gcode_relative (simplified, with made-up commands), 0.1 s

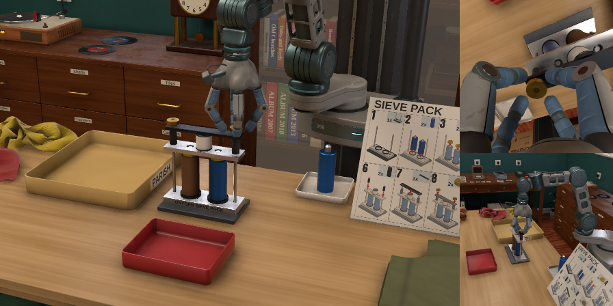R 602 -51 231, 0 0 -100, -83 -56 0, 41, tips 0 -30 158, 30 0 158, 0 30 157, -30 0 157. Base. Camera 1859 668 777, -79 -46 -39, -51 86 1

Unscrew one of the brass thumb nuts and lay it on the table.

G91 G1 X0.0 Y0.0 Z0.0 A0.0 B0.0 C0.6 S25.2
M100 (thumb) 0.0 -4.0 0.0
